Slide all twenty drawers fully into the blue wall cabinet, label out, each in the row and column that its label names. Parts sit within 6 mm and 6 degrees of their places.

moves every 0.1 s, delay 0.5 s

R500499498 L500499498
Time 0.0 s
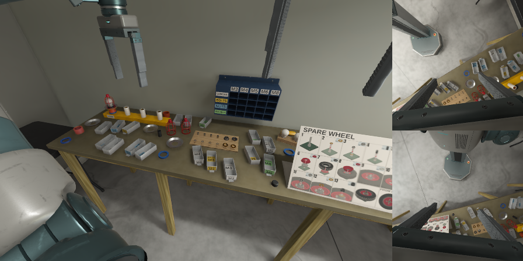C534 R547522314500600500422500562128e591473243 L447542380500600500422500562128e389495320 E538534

hold
L499499498
L498500498500499499500
L497502497
L495503497500498498500
L494505496500498498500
L492506496500498497500
L491508495500497496500e488512497
L491510495499497496500
L491511495499496495500
L491513495499497495500
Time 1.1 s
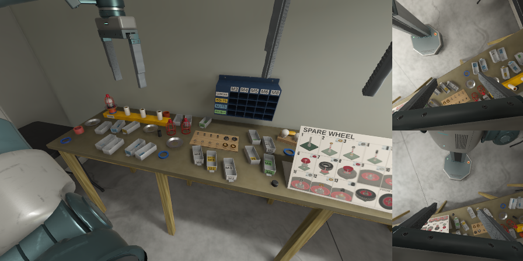C534 R547522314500600500422500562128e591473243 L445543379501600499421501561128e387496320 E538534

L492515494499497495500
L493517494499497494500
L494519493498497494500
L496520493498497493500
L499522493497497493500
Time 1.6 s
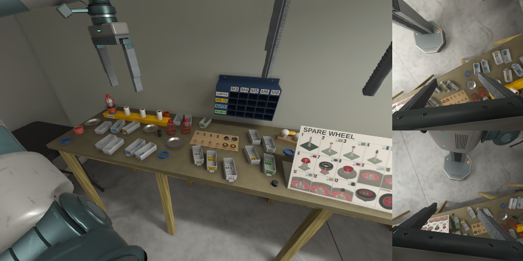C534 R547522314500600500422500562128e591473243 L442547378507600499419507558128e382502319 E538534

L503523493498498492500
L507523493497498492500
L510523492497499492500e489535507
L514523492497500492500e491539511
L518523492498501492500e494541514
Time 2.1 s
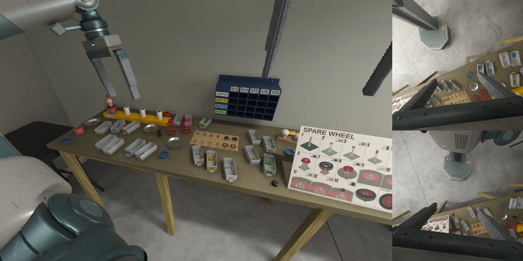C534 R547522314500600500422500562128e591473243 L439555376517599497417515554128e374513318 E538534

L523523492498502492500e497540516
L527521491498502493500e500537517
L531519490498503493500e504538521
L534517489498504493500e507536522
L537515488498505493500e510535524
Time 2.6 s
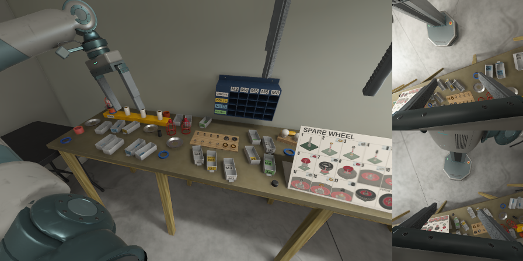C534 R547522314500600500422500562128e591473243 L443566374529595493419529551128e368530321 E538534

L540512487499506493500e513531525
L542509485499507494500e516527527
L543506484500508495500e519523529
L544503483501508496500e522520529
L545500482501508496500e524517529
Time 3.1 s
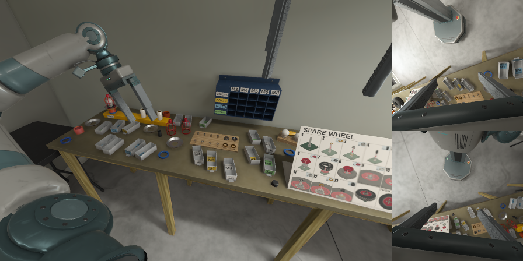C534 R547522314500600500422500562128e591473243 L456575370539592489425538554128e369545328 E538534

L545498480502508496500e526513528
Re500500503 L543496479502509497500e527507528
Re500502503 L541495478503509498500e528502527
L540493476504509499500e530498526
Re499503502 L540492475505510499500e531493526
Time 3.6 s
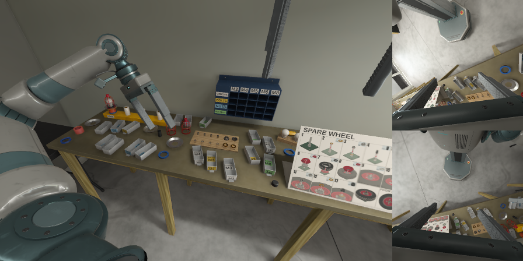C534 R547522314500600500422500562128e591473243 L472578365543589485433543561128e375554337 E538534

L536492475505509500500e531488523
L532492476506508501500e529487521
L529491476506508501500e528485519
L526491476506507501500e526482516
L524491477506507501500e526480514
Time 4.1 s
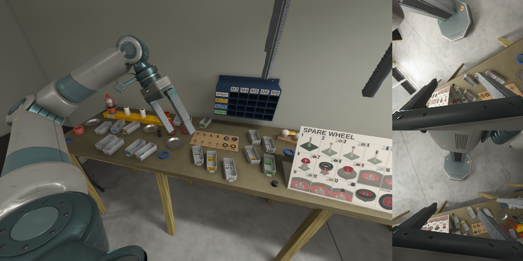C534 R547523314500600500422500562128e591473243 L489577357544588483443542570128e386557349 E538534

L521492478507506502500e524478512
L518493479507506502500e523478510
L516493480507505503500e521475508
L513494482507505503500e520478507
L512494483507504503500e518476505
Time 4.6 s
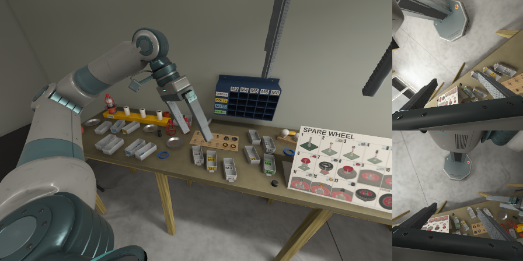C534 R547522314500600500422500562128e591473243 L502574348541590485451535580128e398551358 E538534

L510495485506504502500e516479503
L508495487506503502500e514480502
L506496488506503502500e512481501
L505496490505502502500e511482500
L504497491505502502500e509483499
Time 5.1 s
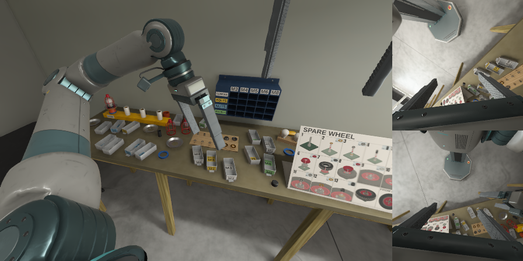C534 R547522314500600500422500562128e591473243 L509571339536593492457524587128e409539362 E538534

L503497492504501502500e508486499
L502498493503501502500e507490500
L502498494502501501500e505493500
L501498495502501501500e503494500
hold
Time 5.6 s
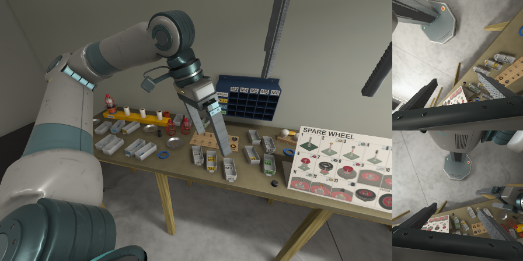C534 R546523314500600500422500562128e591473243 L512570336533594498459516590128e413533363 E538534

hold
hold
L501499498
hold
hold
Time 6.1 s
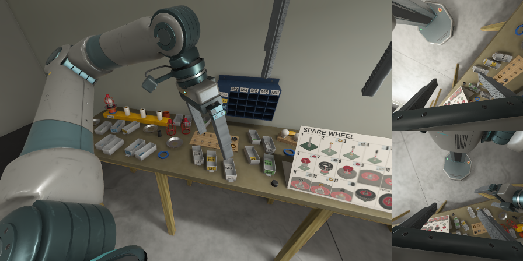C534 R546523314500600500422500562128e591473243 L512569334531595502460511591128e416527362 E538534

hold
hold
hold
L500499497
L500498496
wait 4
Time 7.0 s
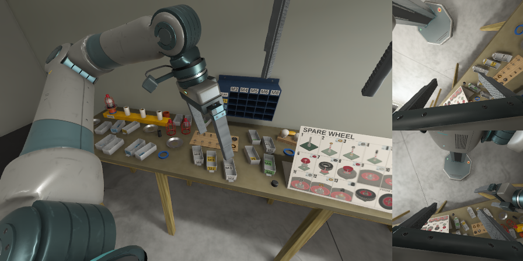C534 R546523314500600500422500562128e591473243 L513569333531595502460511591128e417527362 E538534

B501501500
B507504502
B516509504
B527515506
B536520508
B543525510
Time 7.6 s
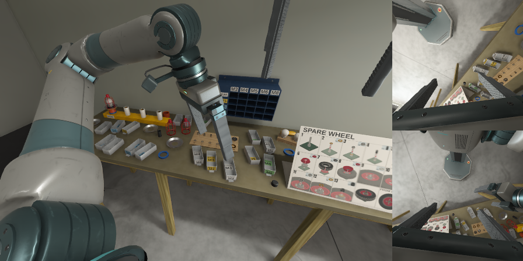C534 R546523314500600500422500562128e591473243 L513569333531595502460511591128e417526362 E538534

B549528511
B554531512
B557532513
B557533514
B556533513
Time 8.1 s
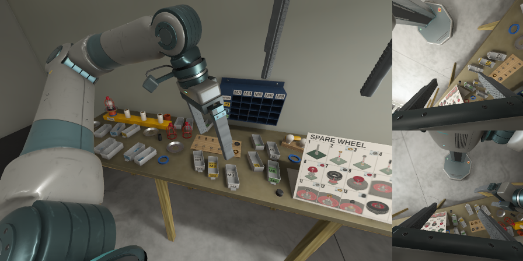C534 R547523315500600500422500562128e590474242 L513569334531595502460511591128e417527361 E538534

B554531513
B550528512
B544525511
B536521508
B528516506
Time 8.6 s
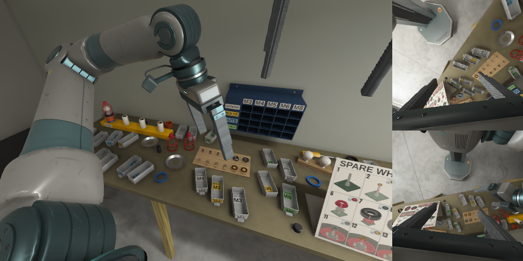C534 R546523314500600500422500562128e590473239 L513569333531595502460511591128e417527359 E538534

B519511504
B509505502
hold
hold
hold
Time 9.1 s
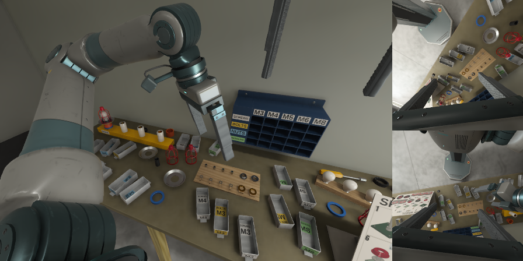C534 R546523313500600499422501562128e590473240 L512569332531595501460511591128e416526359 E538534

hold
hold
hold
hold
hold
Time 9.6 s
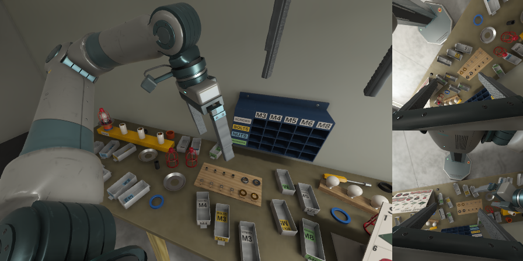C534 R546522313500600500422500562128e591473243 L513569332531595502460511591128e417526363 E538534

R504500494500500500460 L505501497500500500460
R509503492500500500460 L511505499500500500460
R519507486501500499460 L522513500500499500460
R529510480503500498472 L532519500500497501480
R540512471506499496500e534500462 L544526500501495501500
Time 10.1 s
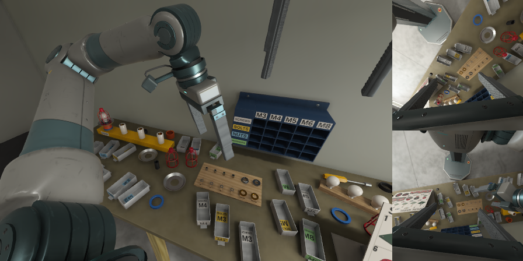C534 R546523314500600499422500562128e591473243 L513569333531595502460511591128e417526362 E538534

R547514465509499493500e538499451 L553530499501492502500
R551515461512498491500e539500442 L557533499501490502500
R551516461515498489500e538504438 L558534499501488502500
R552517462516498488500e537508435 L557535501501487502500
R551517462516498488500e536513434 L557535501500486502500
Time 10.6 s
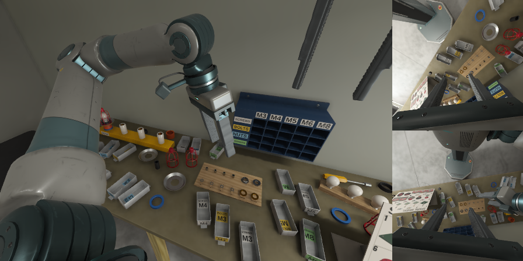C534 R553525309502600501421501562068e596474239 L520574333530595502459511590068e423526364 E538534

R551517462516498488500e536518434 L557535501500485502500
R551516462515498489500e535524436 L558535501500485502500
R548516464512499491500e532527442 L558535501501484503500
R545514467509499493500e529529448 L557536501500484503500
R537512472506500495500 L557536501500484503500
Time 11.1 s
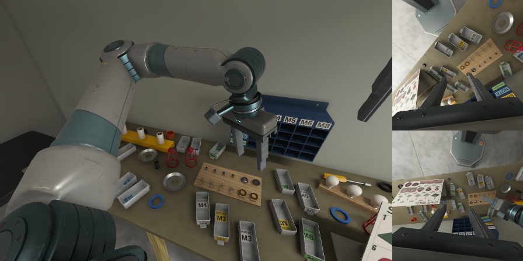C534 R574532295515597521420500560068e611474215 L543588334526596507445509583068e449525370 E538534

R530510478504500497500 L555537502500484502500
R520507484502500498500 L555537502500484502500
R513504490 L554537502500483502500
R506501494 L554538502499483502500e561526477
L553539502499484502500e557526475
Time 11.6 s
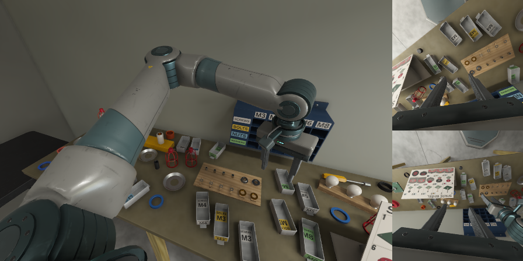C534 R594539281527588539419499558068e625483189 L567603335518598511428506569068e478528369 E538534

R498500499 L552540503499484502500
L551541503499484502500
L547542502499485502500
R498499500 L541541502499487501500
L531537501500491500500
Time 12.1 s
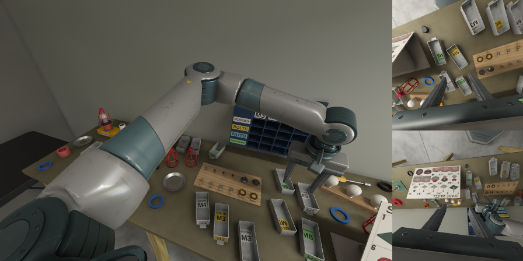C534 R602542275529586541418500558068e631491179 L590619336511598514413502550068e504537362 E538534

L522532502500494500500
L512524501
L506517501
hold
hold
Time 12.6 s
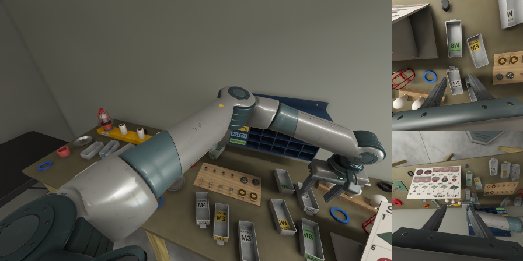C534 R602542275529587541419500558068e631491179 L610637337504599513405499531068e525550350 E538534

hold
hold
hold
L498499500
R497498500 L497499501
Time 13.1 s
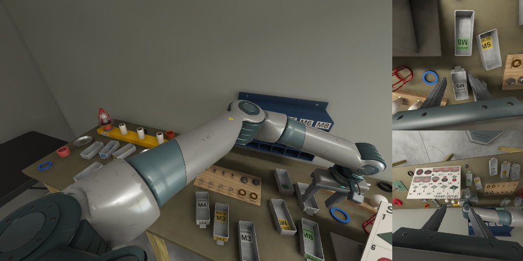C534 R602542275529587541418500558068e631491179 L615645337503599513404499527068e531559345 E538534

R496498500 L497499502
hold
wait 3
L498507499500500499500e501504500
L497516499e501508499
L497526499
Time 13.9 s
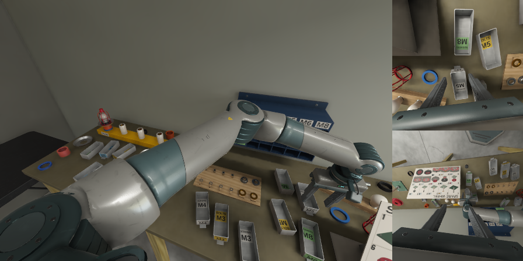C534 R601542275529587541418500558068e631491179 L614645337503599514404499527068e531559345 E538534

L498529500
L498526499
L498519500
L499511500
R498499499
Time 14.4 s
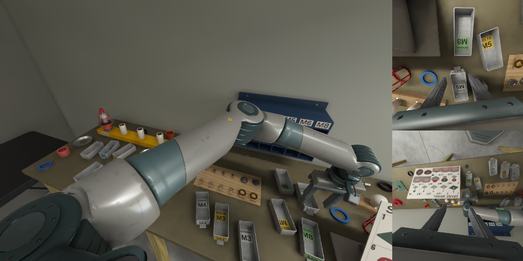C534 R601542275529587541418500558068e631491179 L614649337504599514404500527068e531559345 E538534

hold
L498500500
L498499500500500500472
hold
hold
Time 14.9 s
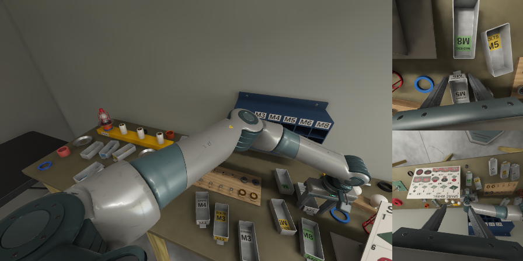C534 R601541275529587541418500558068e630491179 L614658337504599514404500527068e531565345 E538534

hold
hold
hold
L499493500
L498486500
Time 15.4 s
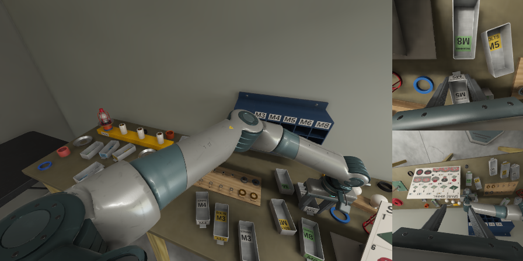C534 R601542275529587541418500558068e631491179 L614658337504599513404500527051e531566344 E538534

L496472501
L492460502e493475508
L486448506500501499500e487465513
L479440509501502500500
L472438514502503500500
L468438516502505500500
L465440519503506499500e465461521
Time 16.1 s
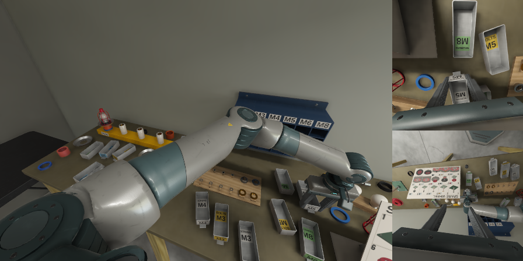C534 R601542275529587541418500558068e630491179 L613653338504599514404500527051e531564345 E538534

L463443521503506499500e461461520
L462444524503506499500
L462446527503507499500
L464450531503507499500
L468456533503507499500
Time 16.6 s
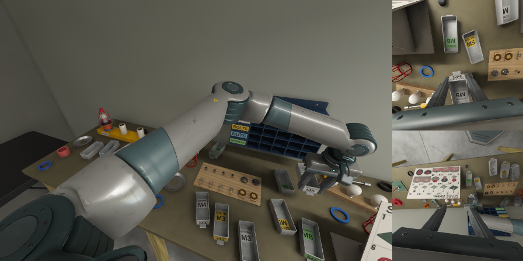C534 R601542275529587541418500558068e631491179 L604629342506599516405500531051e521548353 E538534

L477466534503505499500
L487475532
L495486526502502500500
L500492518
L501497510
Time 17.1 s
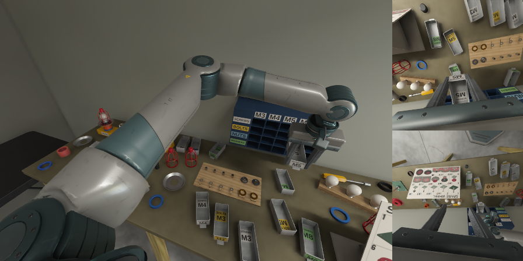C534 R601542275529587541418500558068e631491179 L590607353510598519409501541051e503533361 E538534

hold
hold
hold
hold
hold
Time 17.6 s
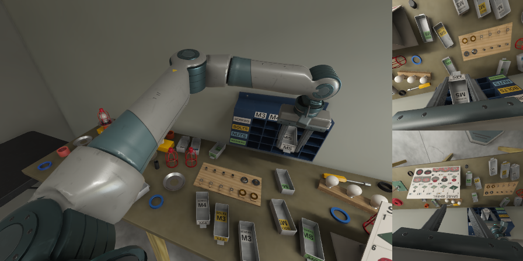C534 R601542275529587541418500558068e631491179 L586599364511597521410500545051e495529364 E538534

L499500499
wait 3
L499500500
L499501501e501499499
L498501503
L498501505
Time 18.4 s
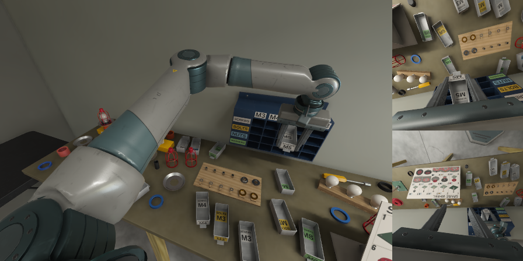C534 R601542275529587541418500558068e631491179 L586599365511597522410500545051e495530364 E538534

L498502506
L498502507
L500501508499499500500
L503497508498498501500
L508494510495495502500
L512491514492493503500
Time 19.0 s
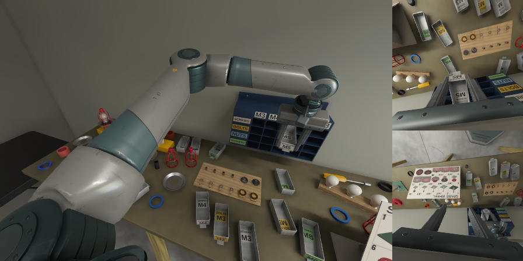C534 R601541275529587541418500558068e631491179 L586600366511597521410500545051e495529364 E538534

L516491524493493503500
L517493533495495502500
L516496538
L515497539
L510498531
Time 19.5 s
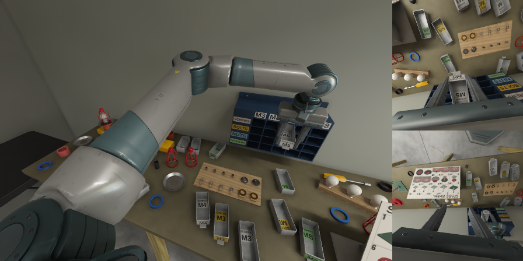C534 R601541275529586541418500558068e631491179 L588599370509598518409500542051e496530364 E538534

L506499522
L503499512
hold
L499499501500500500500
hold
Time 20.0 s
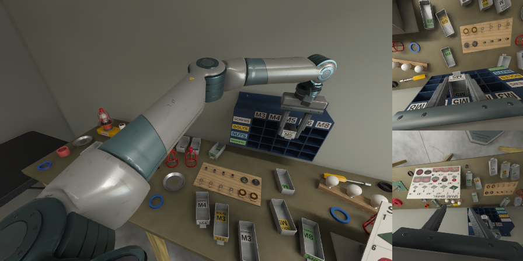C534 R601541275529587541418500558068e631491179 L595597384505599512407500536051e507534359 E538534

hold
hold
L499499499500500500510
L499499499500500500509
Le503498497
hold
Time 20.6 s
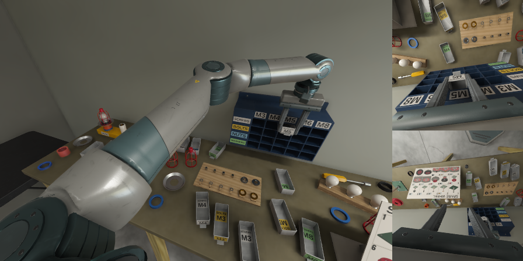C534 R601541275529587541418500558068e631491179 L597597388505599513407500536051e510536358 E538534

L497498496502500499500
L494498490505500498500
L492497484507500497500
L492497481507500497500
L497496482506500498500
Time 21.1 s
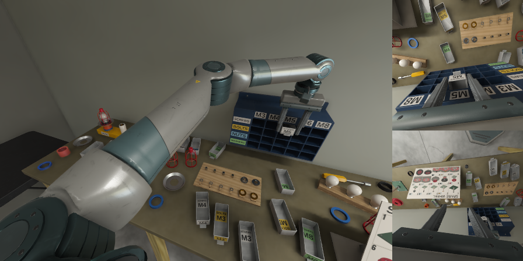C534 R601541275529587541418500558068e631491179 L597598388505599512407500536060e511535358 E538534

L505496485505500498500
L512497493508499497500
L514499504513499495500
L511500514517500493500
L509500520519500492500
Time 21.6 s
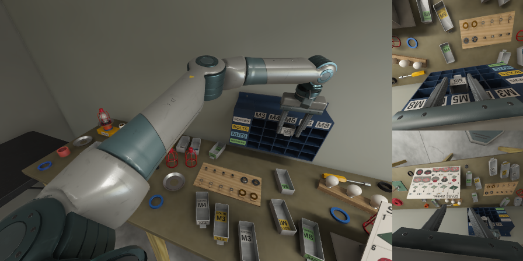C534 R601542275529587541418500558068e631491179 L595597384508598519407500537060e505532360 E538534

L506500520516500493500e498497500
L505499516510500495500
L502499508505500498508
L498499498
L492501486
